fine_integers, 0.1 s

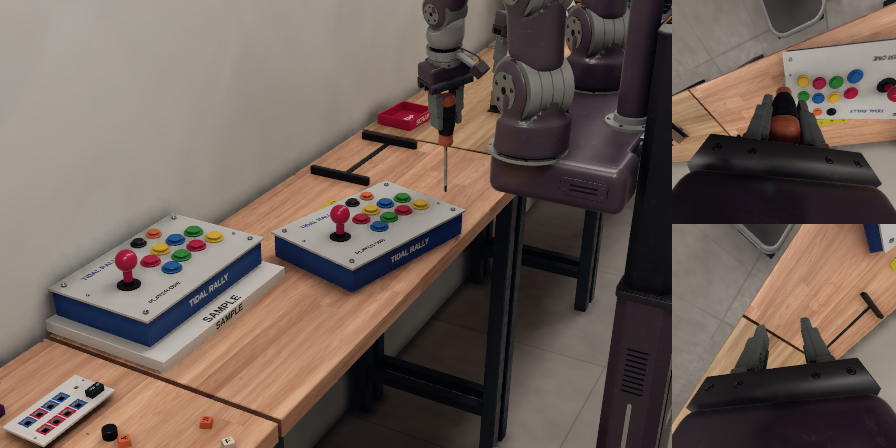R 287 -354 252, 7 15 -99, 65 74 16, 46. L 288 -11 249, 1 -16 -99, 53 84 -13, 33. Base. Camera -387 1615 893, 44 -78 -44, -87 -49 -1
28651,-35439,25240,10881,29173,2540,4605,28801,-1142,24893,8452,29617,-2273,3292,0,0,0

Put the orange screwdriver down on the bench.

30490,-30719,25219,12424,28519,4141,4605,31247,-815,24885,7068,28935,-4073,0,2,-2,0
